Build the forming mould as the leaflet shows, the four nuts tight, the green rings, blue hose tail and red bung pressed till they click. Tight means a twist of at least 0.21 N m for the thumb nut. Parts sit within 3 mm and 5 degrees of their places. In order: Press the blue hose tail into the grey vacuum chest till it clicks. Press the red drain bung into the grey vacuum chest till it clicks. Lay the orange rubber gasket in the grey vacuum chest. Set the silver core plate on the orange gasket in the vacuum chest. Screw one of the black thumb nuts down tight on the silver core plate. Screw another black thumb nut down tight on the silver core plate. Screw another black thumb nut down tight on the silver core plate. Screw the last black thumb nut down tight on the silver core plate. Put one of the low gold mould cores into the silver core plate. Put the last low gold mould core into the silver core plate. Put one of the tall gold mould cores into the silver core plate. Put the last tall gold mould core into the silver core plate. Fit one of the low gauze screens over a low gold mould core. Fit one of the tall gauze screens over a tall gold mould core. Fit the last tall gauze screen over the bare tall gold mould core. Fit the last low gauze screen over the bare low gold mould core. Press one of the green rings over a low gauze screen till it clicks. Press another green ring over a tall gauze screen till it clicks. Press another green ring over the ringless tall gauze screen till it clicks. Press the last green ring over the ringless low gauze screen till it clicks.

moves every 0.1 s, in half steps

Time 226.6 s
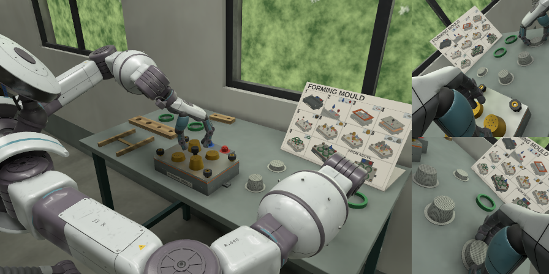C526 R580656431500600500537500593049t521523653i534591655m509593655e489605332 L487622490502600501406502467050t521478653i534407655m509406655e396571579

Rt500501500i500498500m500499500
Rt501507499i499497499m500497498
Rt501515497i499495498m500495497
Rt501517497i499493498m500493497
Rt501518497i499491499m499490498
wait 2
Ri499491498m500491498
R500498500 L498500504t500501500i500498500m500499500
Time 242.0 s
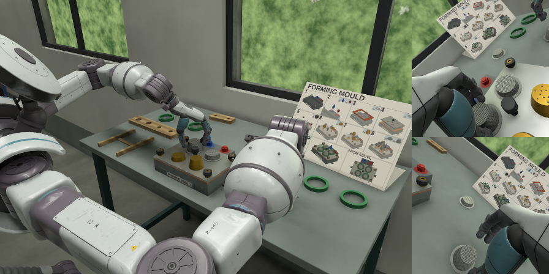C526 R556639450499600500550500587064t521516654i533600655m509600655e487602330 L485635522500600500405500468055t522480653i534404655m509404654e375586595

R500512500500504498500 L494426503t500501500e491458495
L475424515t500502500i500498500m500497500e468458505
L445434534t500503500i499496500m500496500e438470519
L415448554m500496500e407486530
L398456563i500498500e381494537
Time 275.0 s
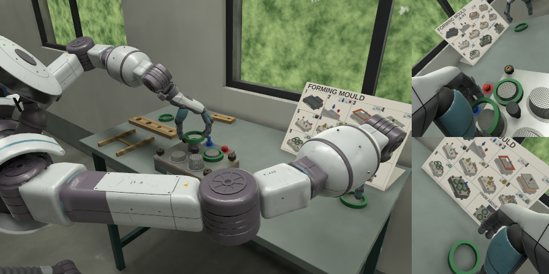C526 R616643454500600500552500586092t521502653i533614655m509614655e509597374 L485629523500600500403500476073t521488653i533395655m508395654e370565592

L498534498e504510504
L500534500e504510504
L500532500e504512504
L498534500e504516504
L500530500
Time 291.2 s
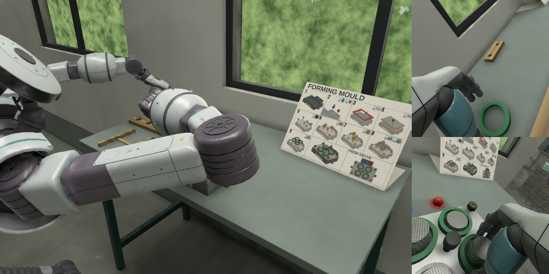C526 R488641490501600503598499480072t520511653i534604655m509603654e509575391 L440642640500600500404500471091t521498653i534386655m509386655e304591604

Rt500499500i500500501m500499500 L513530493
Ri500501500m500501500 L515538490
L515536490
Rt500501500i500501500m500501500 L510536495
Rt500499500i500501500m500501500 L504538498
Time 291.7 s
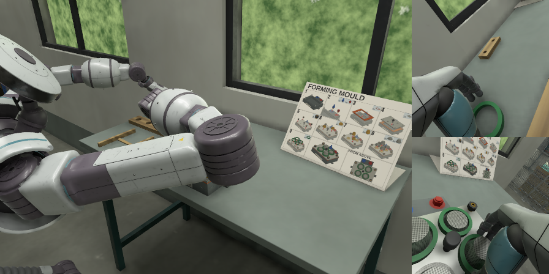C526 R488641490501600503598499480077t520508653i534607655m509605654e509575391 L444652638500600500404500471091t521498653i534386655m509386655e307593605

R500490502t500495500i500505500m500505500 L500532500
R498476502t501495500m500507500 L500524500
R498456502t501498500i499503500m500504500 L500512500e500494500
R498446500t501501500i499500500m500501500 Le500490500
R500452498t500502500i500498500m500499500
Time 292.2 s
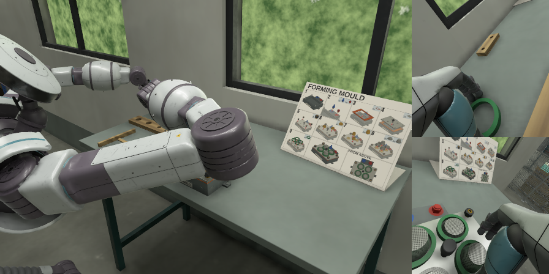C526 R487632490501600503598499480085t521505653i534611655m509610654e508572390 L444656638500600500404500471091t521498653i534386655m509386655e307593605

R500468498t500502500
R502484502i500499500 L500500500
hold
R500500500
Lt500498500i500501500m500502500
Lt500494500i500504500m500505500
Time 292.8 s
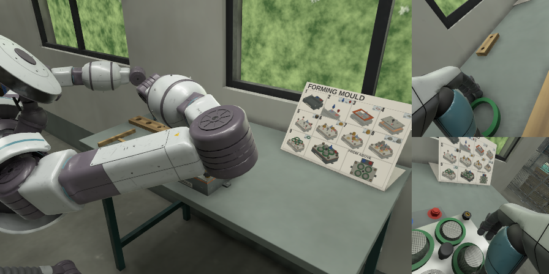C526 R488629490501600503598499480083t521506653i534609655m509610654e507570390 L444656638500600500404500471090t521497653i534386655m509387655e307594605

Lt500491500i500508500m500508500
Lt500489500i500510500m500510500
Lt500489500i500511500m500511500
Lt500501500i500499500m501500500
Lt501486500i499504500m500505499
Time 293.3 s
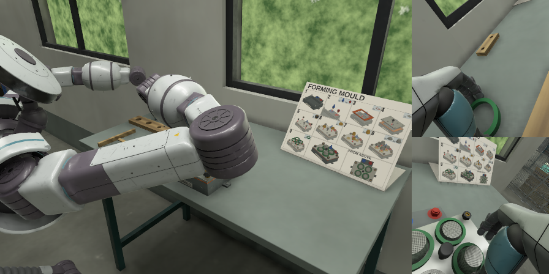C526 R488629490501600503598499480083t521506653i534609655m509610654e507570390 L444656638500600500404500471077t521491653i534394655m509394655e307594605

Lt502471497i499511499m500511498
Lt503460494i499518499m499518497
Lt502462494
Lt502461493i498520498m500521496
Lm500521496
hold
R502498500 L500498502
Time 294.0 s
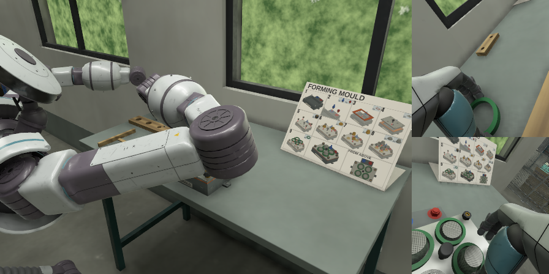C526 R488629490501600503598499480083t521506653i534609655m509610654e507570390 L444656638500600500404500471073t522488653i534395655m509394655e307594605

R515488492498494500500 L500480500
R532476482498486500500e492498449 L501460494502498500500
R560466463500476500500e484508407 L507446469502492500500
R583460449500466500500e478526374 L512444440500486502500
R600462439500454500500e468544357 L520446407498480502500
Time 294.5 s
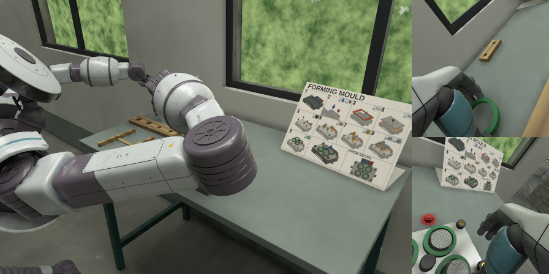C526 R498623484501600502600499496083t521506653i534609655m509610654e504572374 L444647633500600500406500466073t521488653i534395655m509394655e306590605

R606466436500442500500e462566355 L526448387498476502500
R608468436500438500500e459578366 L527454376500470500500
R608472436500436500500e455568384 L526458374500466500500
R608478438500438500500 L526462372498462502500
R608484438500444498500 L528464370498460502500
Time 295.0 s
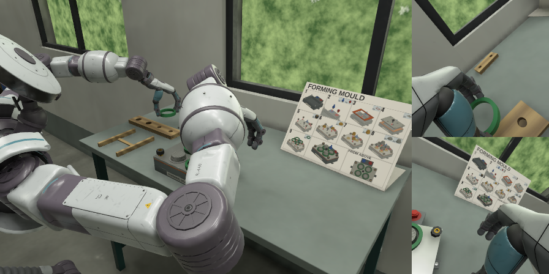C526 R525615468499600500588501548083t521506653i534609655m509610654e495587343 L451635602501600500419501441073t521488653i534395655m509394655e313581604

R598496443502456498500 L528468370498456502500
R583506451502468500500 L528472370498454502500e605442486
R557516468502480500500 L528472370498450504500e623454484
R532520482502488498500 L528474368498450504500e640464477
R511516495500494498500 L528480366498450504500e649462465
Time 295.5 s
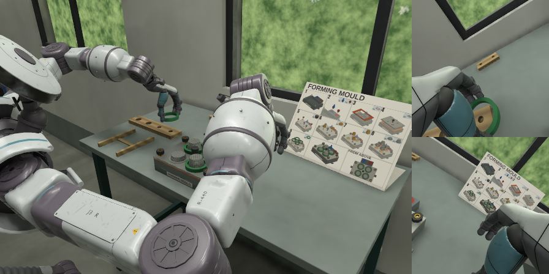C526 R543617458500600500572501569083t521506653i534609655m509610654e490594335 L457627569501600500450500413073t521488653i534395655m509394655e340570601

R504506498 L530480366498450504500e649444449
L530482366498452504500e649430429
L529486364500456504500e641438424
L527492364500460504500e638456418
L527498364498464504500e632474417
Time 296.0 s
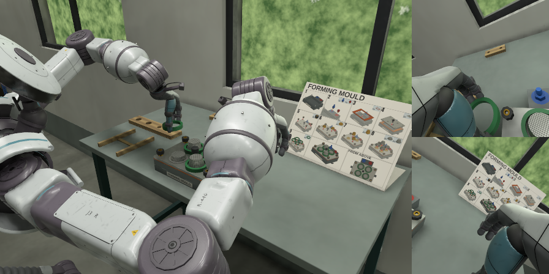C526 R544618457500600499572500570083t521506653i534609655m509610654e490594335 L464623536502600501489501401073t521488653i534395655m509394655e376556585

L528508370496468504500e618466406
L525520379498472504500e607474408
L521530399498476504500e588492424
L514542424498482502500
L509542457498488502500
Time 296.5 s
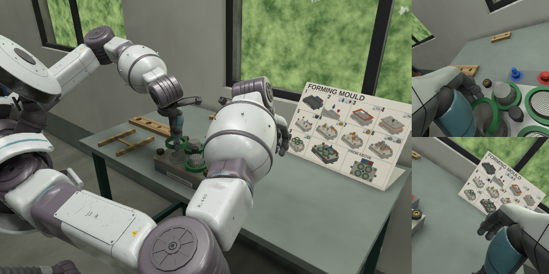C526 R544618457500600499572500570083t521506653i534609655m509610654e490594335 L470629508500600501513501401073t521488653i534395655m509394655e401552565

R498500504 L504534481498492500500
L502518496
L498508498
hold
hold
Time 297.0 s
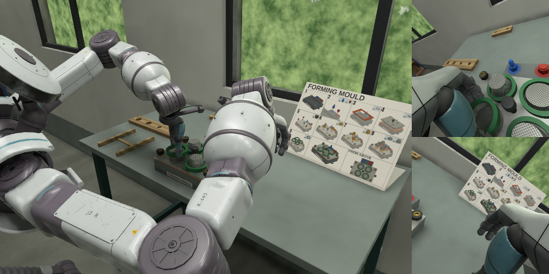C526 R544618458500600499572500570083t521506653i534609655m509610654e490594335 L470634506500600500516500401073t521488653i534395655m509394655e404555564

L504510500502500500500
L506522499504500500500
L504532498
L502530500
L500524500
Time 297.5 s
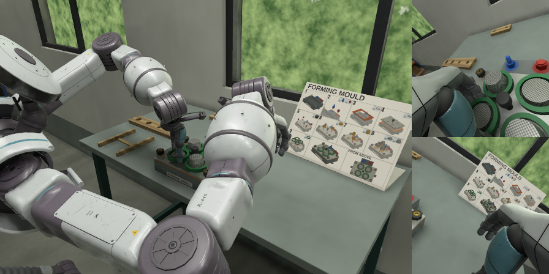C526 R544618458500600499572500570083t521506653i534609655m509610654e490594335 L471639506500600502516502401073t521488653i534395655m509394655e407558563

L500516500t504461492
L500510500
L500510500
hold
hold
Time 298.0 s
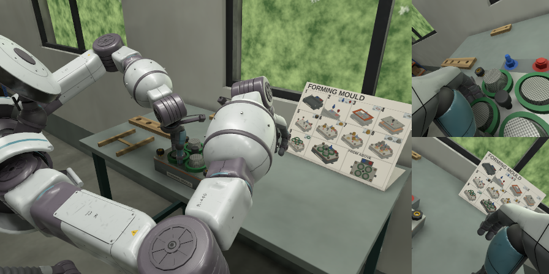C526 R544618458500600499572500570083t521506653i534609655m509610654e490594335 L471640506501600503516503401072t521488653i534396655m509395654e407558563

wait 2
L500508500
L500506500
L500504502
L502504502
L502502498
L502502498
L502500498
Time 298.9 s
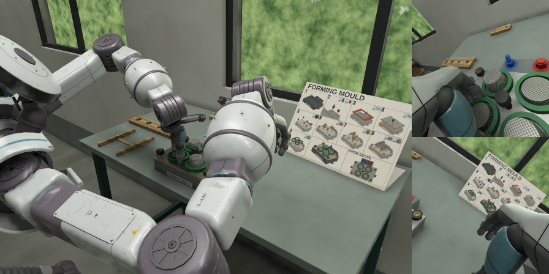C526 R544618458500600499572500570083t521506653i534609655m509610654e490594335 L471640506501600503516503401072t522488653i534396655m509395654e407558563

L500500498
L498502498
L500504498
L502506498
hold
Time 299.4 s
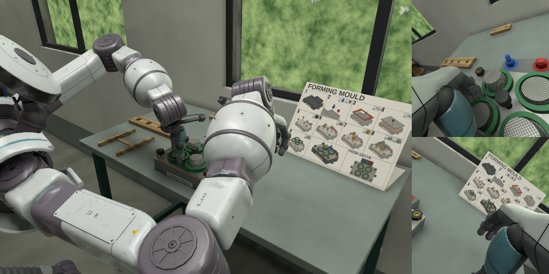C526 R544618458500600499572500570083t521506653i534609655m509610654e490594335 L471640506501600503516503401072t522488653i534395654m509395654e407558563

L500504498
hold
L498502500
hold
L500500500
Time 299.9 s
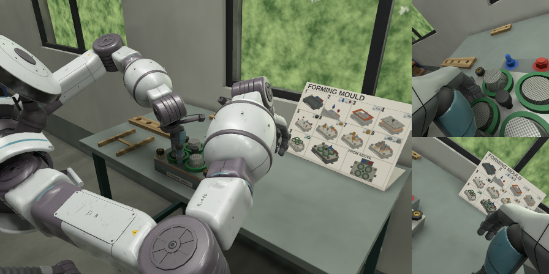C526 R544618458500600499572500570083t521506653i534609655m509610654e490594335 L471640506501600503516503401072t522488653i534395655m509395654e407558563

L500500502
L500502504
L500504502
hold
L500504500
hold
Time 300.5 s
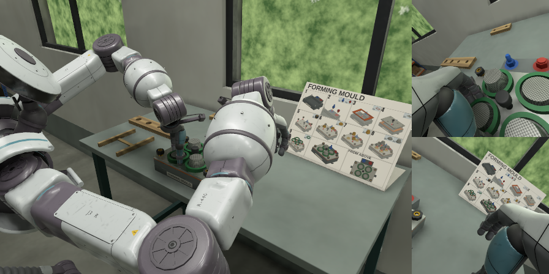C526 R544618458500600499572500570083t521506653i534609655m509610654e490594335 L471640506501600502516502401072t522488653i534395655m509395654e407559563

L500506502
L500506502496500500500
L500508502494498499500t502460493
L500508502492498499500
L500510500496498500500
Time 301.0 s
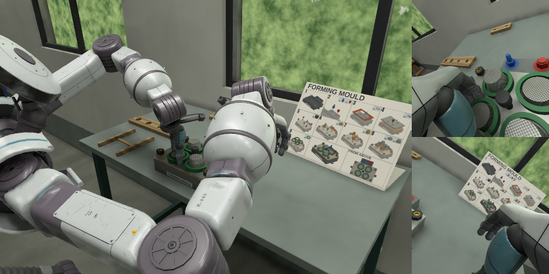C526 R544618458500600499572500570083t521506653i534609655m509610654e490594335 L471640506501600501517501401073t522489653i534396654m509395654e407559564

L500512500500498502500
L500514498506500501500
L500514498508500501500
L500514500504500502500
L500514502498500500500
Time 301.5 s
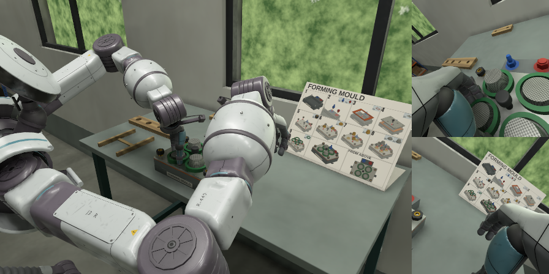C526 R543618458500600499572500570083t521506653i534609655m509610654e490594335 L471640506501600503517503401073t522488653i534396655m509395654e408559563

L502500500500500500500
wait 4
Lt502468495i499515499m500516497
Lt501488500i500506500m500506500
Lt500501500i500499500m500500501
Lm500499500
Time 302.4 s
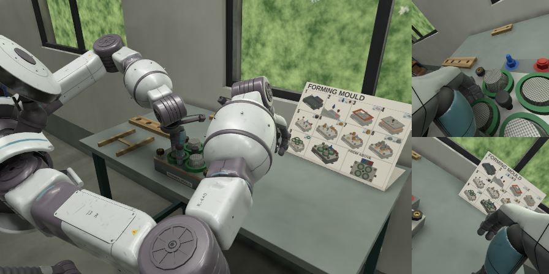C526 R544618458500600499572500570083t521506653i534609655m509610654e490594335 L471640506501600503517503402076t521490653i534394655m508394655e408559563

Li500499500
Lt501500500m500499500
Lt500502500i500498500m500498500
Lt500506500i500494500m500494500
L500502500
Lt500502500i500498500m501495500
L500498500t500499500i500501500m501497500
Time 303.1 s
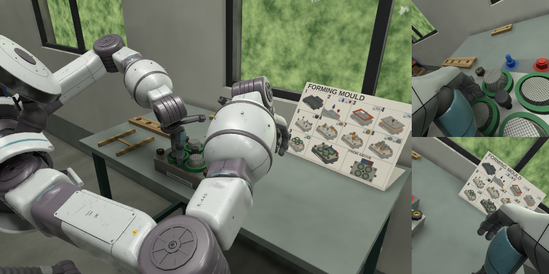C526 R544618458500600499572500570083t521506653i534609655m509610654e490594335 L471640506501600504517503401087t521496653i534388655m509387654e408559563

L500480500m501499500e491468489
L500458502t500502500i500499500e480438480
L491436509500508500500i500498500m500501500e463434492
L478430523500518500500e446450518
L458432553500532500500e412466558
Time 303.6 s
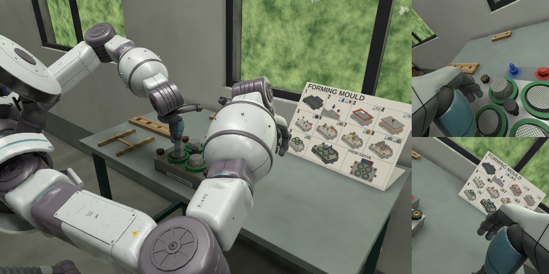C526 R544618457500600500572500570083t521506653i534609655m509610654e490594335 L469629508501600504511503401089t521497653i534387655m509386654e401548562

L438440579500544500500e379478586
L427452590498556500500e352494603
L427460588498562500500e338510602
L433468584498564500500e335528595
L436476579500562500500e332542587
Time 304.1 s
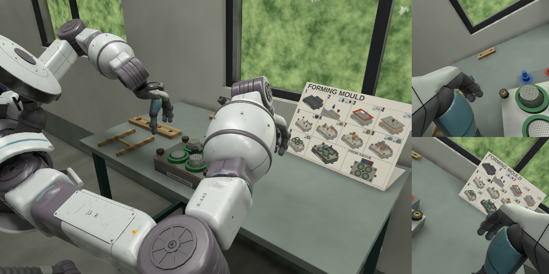C526 R543618458500600499572500570083t521506653i534609655m509610654e490594335 L452617528501600502464502407090t521497653i534387655m509386655e364547585

L436480579500560500500e329554575
L435484582498556500500e324566564
L435490584498552500500e333586553
L437498581500544500500e354612546
L443510571500534500500e385618535
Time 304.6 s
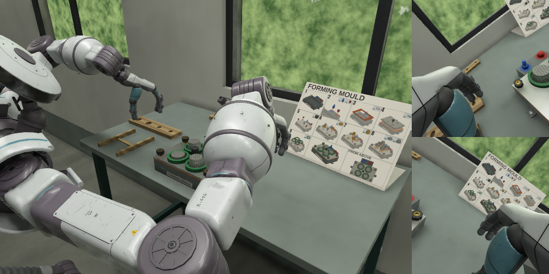C526 R543618458500600500572500570083t521506653i534609655m509610654e490594335 L436614548501600501424501435090t521497653i534387655m509386655e323567601

L461522551500522500500e422586519
L481524526500514502500
L493516509
hold
hold
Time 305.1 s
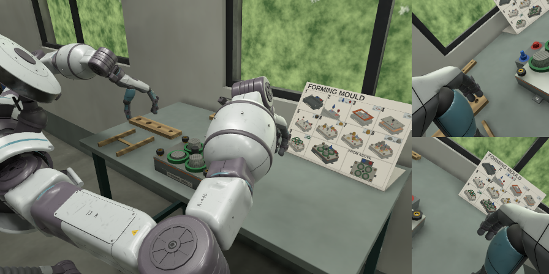C526 R544618458500600499572500570083t521506653i534609655m509610654e490594335 L430618555500600501417501444090t521497653i534387655m509386655e311579603

hold
hold
hold
hold
hold
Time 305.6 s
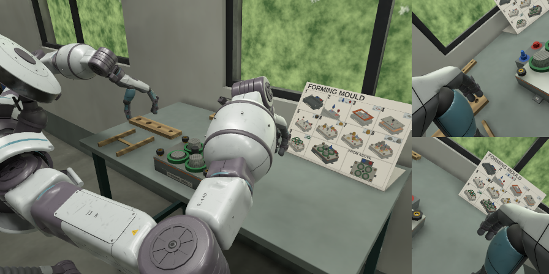C526 R544618458500600499572500570083t521506653i534609655m509610654e490594335 L430618555500600501417500444090t521497653i534387655m509386655e311578603

hold
hold
hold
hold
hold
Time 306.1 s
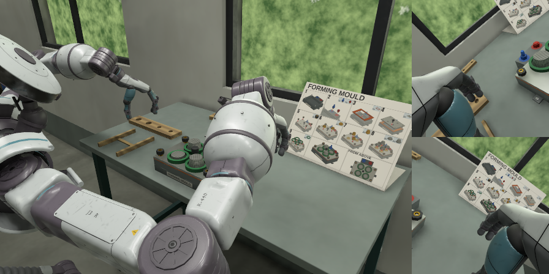C526 R544618458500600499572500570083t521506653i534609655m509610654e490594335 L430618555500600501417500444090t521497653i534387655m509386655e311578603

done
